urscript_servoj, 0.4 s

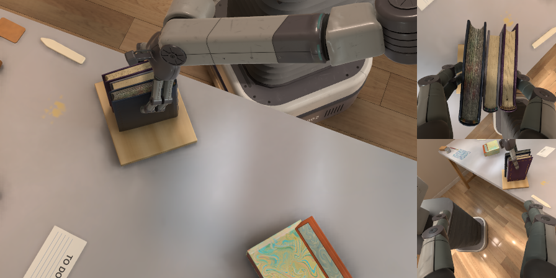R joints 61 51 -34 131 113 -78 76, 431 -60 303, -13 77 -62, 99 3 -17, 126, tips 0 -75 146, 12 74 147, -12 74 147. L joints -38 119 33 107 -91 48 -52, 573 323 132, 42 -3 -91, -7 -100 0, 82, tips 0 53 146, 12 -45 147, -12 -46 147. Torso joints 240. Camera 714 914 1369, -16 -33 -93, -92 40 2
servoj([1.0658, 0.8891, -0.5942, 2.2873, 1.9690, -1.3531, 1.3336]) # right
rq_move(0) # right
set_thumb([0.000, -0.075, 0.146]) # right
set_index([0.012, 0.074, 0.147]) # right
set_middle([-0.012, 0.074, 0.147]) # right
servoj([-0.6631, 2.0837, 0.5721, 1.8759, -1.5899, 0.8386, -0.9031]) # left
rq_move(90) # left
set_thumb([0.000, 0.053, 0.146]) # left
set_index([0.012, -0.045, 0.147]) # left
set_middle([-0.012, -0.046, 0.147]) # left
set_torso([0.240])

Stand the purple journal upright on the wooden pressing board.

servoj([-0.4858, 1.9871, 0.5563, 1.9649, -1.5544, 0.9855, -0.9410]) # left
rq_move(0) # left
set_thumb([0.000, 0.073, 0.146]) # left
set_index([0.012, -0.071, 0.147]) # left
set_middle([-0.012, -0.071, 0.148]) # left
